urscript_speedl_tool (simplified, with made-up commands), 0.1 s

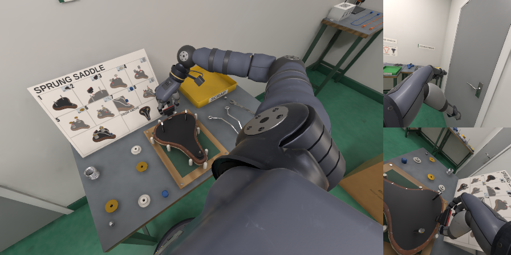R -93 504 465, 0 100 2, -83 1 -55, 28, tips 15 18 125, 14 77 126, 6 45 63, -10 42 56, -22 42 51. L -578 212 -58, -71 50 50, 70 42 57, 96, tips 15 12 123, 21 -106 124, 4 -106 125, -13 -107 122, -28 -104 102. Base. Head -50 53. Camera 1417, 0 80 59, 100 0 0

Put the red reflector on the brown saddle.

right: speedl(in_tool([0.010, 0.008, 0.042, 0.00, 0.00, 0.00]), a=5)
right: rq_move(220)
right: set_thumb([0.000, 0.000, 0.000])
right: set_index([0.000, 0.000, 0.000])
right: set_middle([0.000, 0.000, 0.000])
right: set_ring([0.000, 0.000, 0.000])
right: set_little([0.000, 0.000, 0.000])
left: speedl(in_tool([0.000, 0.000, 0.000, 0.00, 0.00, 0.00]), a=5)
left: rq_move(0)
left: set_thumb([0.000, 0.000, 0.000])
left: set_index([0.000, 0.000, 0.000])
left: set_middle([0.000, 0.000, 0.000])
left: set_ring([0.000, 0.000, 0.000])
left: set_little([0.000, 0.000, 0.000])
set_base([0.000, 0.000, 0.00])
set_head([0.00, 0.00])
